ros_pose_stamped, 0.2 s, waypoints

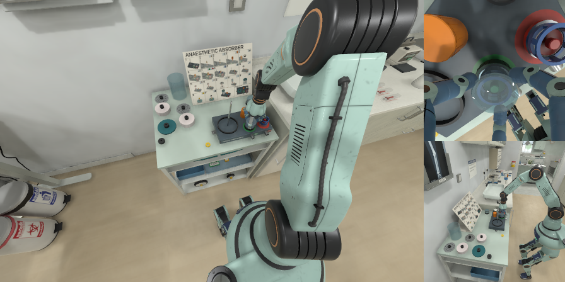R 418 -177 85, 0 0 -100, -97 -23 0, 49, tips 0 -32 145, 32 10 145, -23 23 145. Base. Head -20 59. Camera 38 187 681, 49 -18 -86, -34 -94 0
pose: {position: {x: 0.4182, y: -0.1768, z: 0.0849}, orientation: {x: 0.784, y: -0.621, z: -0.001, w: 0.002}}
gripper: {position: 0.0492}
thumb: {thumb_x: 0.0000, thumb_y: -0.0321, thumb_z: 0.1454}
index: {index_x: 0.0319, index_y: 0.0097, index_z: 0.1452}
middle: {middle_x: -0.0231, middle_y: 0.0228, middle_z: 0.1454}
base: {forward: 0.0000, left: 0.0000, turn_left: 0.000}
head: {pan: -0.352, tilt: 1.027}

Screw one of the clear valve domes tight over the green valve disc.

pose: {position: {x: 0.4177, y: -0.1777, z: 0.0859}, orientation: {x: 0.776, y: -0.630, z: -0.001, w: 0.002}}
gripper: {position: 0.0345}
thumb: {thumb_x: 0.0000, thumb_y: -0.0091, thumb_z: 0.1364}
index: {index_x: -0.0042, index_y: 0.0018, index_z: 0.1292}
middle: {middle_x: 0.0009, middle_y: -0.0063, middle_z: 0.1284}
